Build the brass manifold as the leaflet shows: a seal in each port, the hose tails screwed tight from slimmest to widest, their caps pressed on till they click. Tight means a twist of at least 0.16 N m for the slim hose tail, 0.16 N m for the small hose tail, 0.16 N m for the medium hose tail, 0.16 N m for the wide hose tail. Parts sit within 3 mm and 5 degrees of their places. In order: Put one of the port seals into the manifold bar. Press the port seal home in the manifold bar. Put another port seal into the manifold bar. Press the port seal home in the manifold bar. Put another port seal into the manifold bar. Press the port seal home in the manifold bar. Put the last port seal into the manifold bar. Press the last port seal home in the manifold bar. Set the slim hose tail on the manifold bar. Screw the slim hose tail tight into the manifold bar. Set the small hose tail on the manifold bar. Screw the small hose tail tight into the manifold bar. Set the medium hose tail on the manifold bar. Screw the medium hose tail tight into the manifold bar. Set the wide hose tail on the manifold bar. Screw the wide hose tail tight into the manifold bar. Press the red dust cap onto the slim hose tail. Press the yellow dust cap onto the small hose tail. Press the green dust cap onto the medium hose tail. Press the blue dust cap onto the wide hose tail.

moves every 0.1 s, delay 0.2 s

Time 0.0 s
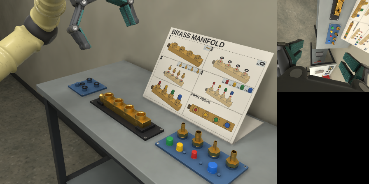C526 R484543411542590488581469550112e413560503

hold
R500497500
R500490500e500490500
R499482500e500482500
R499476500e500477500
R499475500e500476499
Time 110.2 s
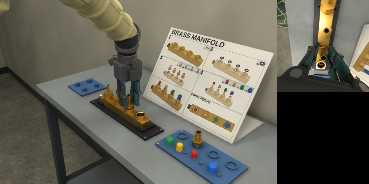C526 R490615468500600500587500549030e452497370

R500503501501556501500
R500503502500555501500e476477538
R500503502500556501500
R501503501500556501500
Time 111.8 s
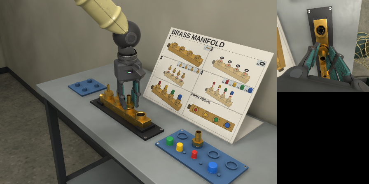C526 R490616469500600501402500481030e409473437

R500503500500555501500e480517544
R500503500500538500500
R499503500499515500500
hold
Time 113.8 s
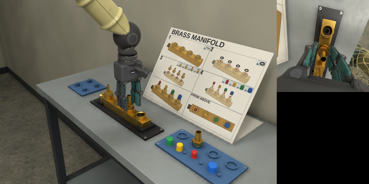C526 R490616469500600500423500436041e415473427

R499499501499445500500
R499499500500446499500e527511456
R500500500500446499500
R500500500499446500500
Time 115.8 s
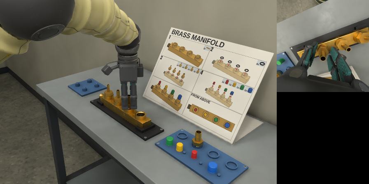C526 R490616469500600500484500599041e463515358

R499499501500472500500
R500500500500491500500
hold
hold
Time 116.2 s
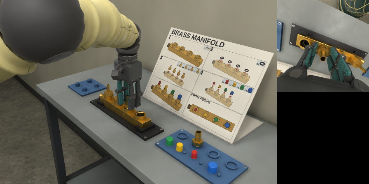C526 R490616469500600500429500570041e466522355

R499499500500501500479
hold
hold
R500500500
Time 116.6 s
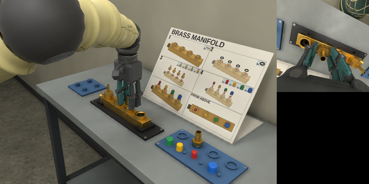C526 R490615469500600500428500569039e466522355

R500500500500505500500
R500500500500524500500
R500500500500543500500e494486506
R500500500501551501500
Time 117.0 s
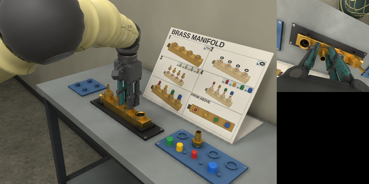C526 R490615469500600500430500572030e466521355

R500500500501553501500
R500500500501554501500e489479511
R500500500501555500500
R500500500501555501500e487477515
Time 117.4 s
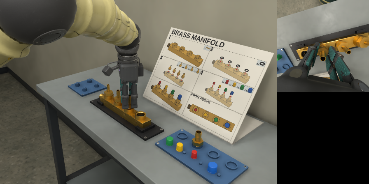C526 R490615469500600500494500600030e463514359

R500500501501555501500
R500500501500555500500e484475519
R500500501500555500500
R500500501501555501500
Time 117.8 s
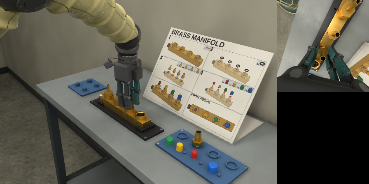C526 R490616469500600501570500571030e457503365

R500500501501555501500
R500500501500555501500e477473531
R500500501500554501500
R500500501500555501500e475476535
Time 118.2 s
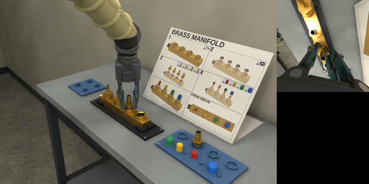C526 R490616468500600501600500495030e448492376

R500500501500556501500
R500500501500555501500
R500500501500555500500e474482539
R500500501500555500500
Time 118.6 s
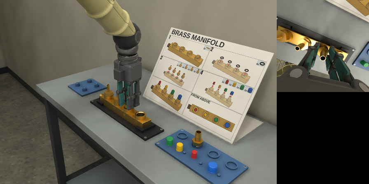C526 R490616468500600500563501423030e437481391

R500500501501555501500
R500500501501555500500
R500500501500555500500
R500500501500555500500e475496543
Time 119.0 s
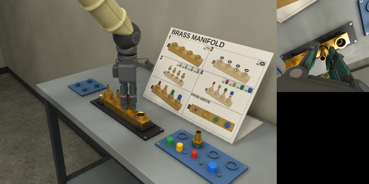C526 R490616468499600500485500401030e426475408

R500500501501554500500
R500500500501555500500
R500500500500556500500
R500500501500555500500
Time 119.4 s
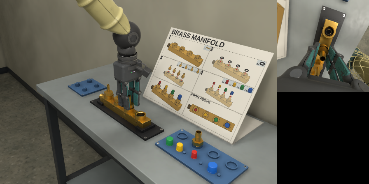C526 R490616468500600500417500444030e415473426

R500500501500554501500e477510543
R500500500500554501500
R500501500500552501500
R500500500500534500500
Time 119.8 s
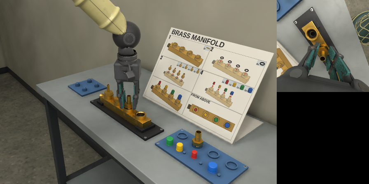C526 R490616469500600500403500526030e404476446

R500500500500512500500
hold
hold
R500500500500499500514
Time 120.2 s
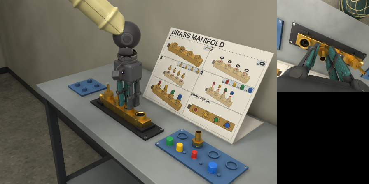C526 R490616469500600500428500570030e399480457

R500500500500499500511
hold
hold
R499501501500489500500
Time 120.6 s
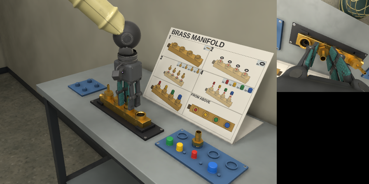C526 R490616469500600500428500570036e399480458

R499500500499468500500
R500500499499451499500e520486461
R500499500500445499500
R500499500500445500500
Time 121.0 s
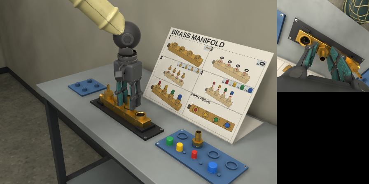C526 R490616469500600500415500552041e401478453

R500499501499445500500
R500500501499445499500e525496456
R499500500499445499500
R499499499500445500500
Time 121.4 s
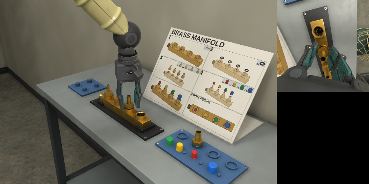C526 R490616469500600500404500472041e411473434

R500500500500446500500
R500500500499445499500e527506456
R500500500499446499500
R500499500499445500500
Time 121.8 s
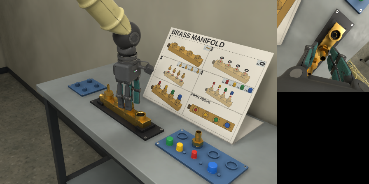C526 R490616469500600500458500409041e422473415

R500500500499445500500
R499500500499446499500e527518459
R499500500500446499500
R500500500500445500500
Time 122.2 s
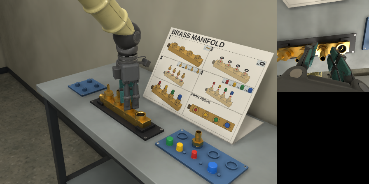C526 R490616469500600500539500408041e433478397

R500500501499446500500
R500500501499445499500e524526468
R499500500499445499500
R499500499499445499500e523528471
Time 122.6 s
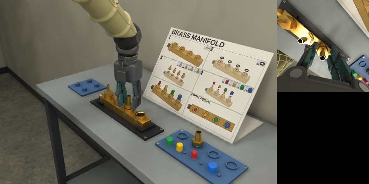C526 R490616468500600500590500457041e445488381

R499500501500445500500
R500500501500445500500
R500500500499445499500e516527481
R499500500499446499500
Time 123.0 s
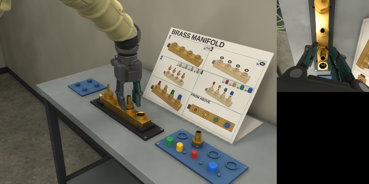C526 R490616469500600500588500548041e455500368

R499500500499446499500
R500500501500445499500e513524486
R499500501500446500500
R499500500499448500500e511521490
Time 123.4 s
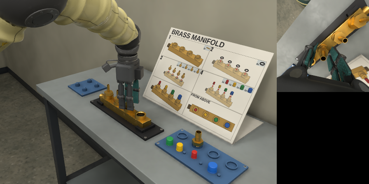C526 R490616469500600500524500597041e461511361

R499500500499448499500
R499500500499454499500
R499500500500474500500
R500500501500492500500
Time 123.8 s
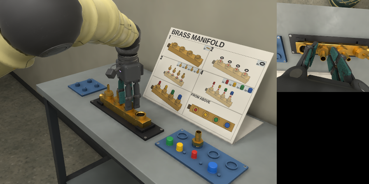C526 R490616469500600500446500584041e466520356

R500499501
hold
R499499500500500500479
hold
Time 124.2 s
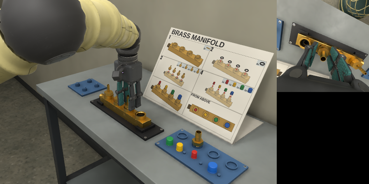C526 R490616469500600500428500569041e466522356

hold
hold
R500500500500507500500e500501499
R500500500501527500500
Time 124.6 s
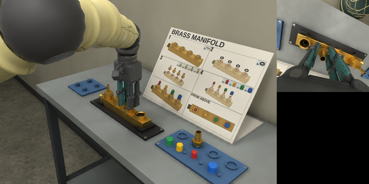C526 R490616469500600500428500569030e466522356

R500500500501544500500
R500500500501551501500e492483508
R500500500501553501500
R500500500501554501500e490481510
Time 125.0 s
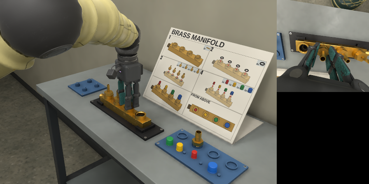C526 R490616469500600500457500590030e465518357

R500500500501554501500
R500500500501554501500e488478514
R500500500500554500500
R500500500500554500500e484475519
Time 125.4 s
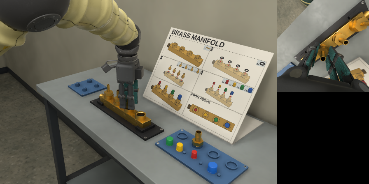C526 R490616469500600500536500593030e460510361

R500500501500555501500
R500500500501555501500
R500500500501555500500e480473525
R500500500500555501500
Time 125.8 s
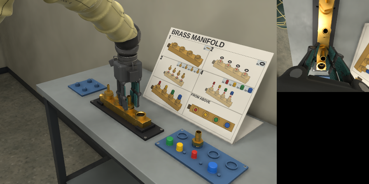C526 R490616469500600500593500536030e454499370

R500500501500554501500
R500500501500554501500
R500500501500555501500e475477536
R500500501500554500500
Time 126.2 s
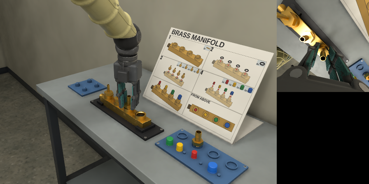C526 R490616469500600501590501456030e444487382

R500500501500554500500
R500500501501555501500e474485539
R500500501501554501500
R500500500501555501500e475490540
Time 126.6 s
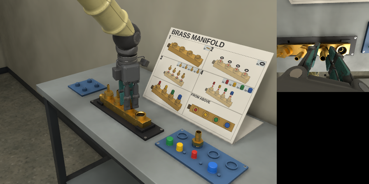C526 R490616468500600500528500404030e433478399

R500500501500554500500
R500500501500554500500e475495542
R500500501500554500500
R500500501500554500500
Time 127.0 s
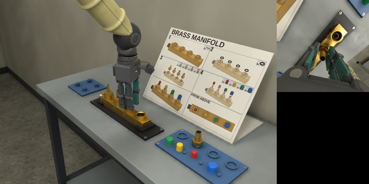C526 R490617468500600500447500415030e422473416

R499500501500554500500
R499500501501554500500e477506541
R499500500501554501500
R500500500501555501500
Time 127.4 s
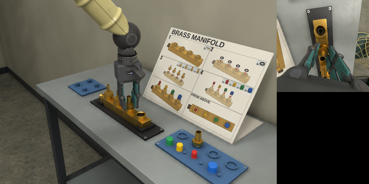C526 R490617469500600500402500482030e410474435

R500500500500552501500e479514542
R500500501499540501500
R499500500500526500500
R499500500500514500500
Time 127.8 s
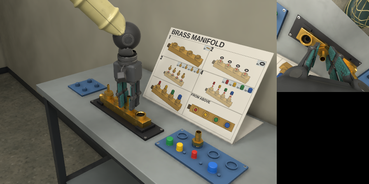C526 R490617469500600501419499559030e401478452

hold
hold
R500501500500501500515
R500501500500501500511
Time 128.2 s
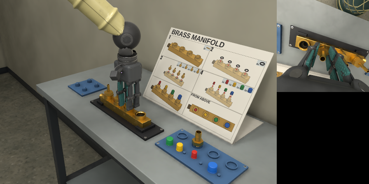C526 R490617469500600500435500576031e398480458

hold
hold
R499499500
hold
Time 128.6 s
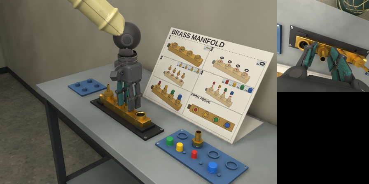C526 R490617469500600500435500576042e399481458

hold
hold
R500491500500499500500
R501482499500495500500
R506475494500481499500
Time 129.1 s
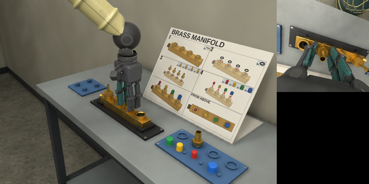C526 R490617469500600500436500576042e398480458

R515474488499467499500e512482462
R525483481499457500500
R533494476499451500500
R535503474499450500500
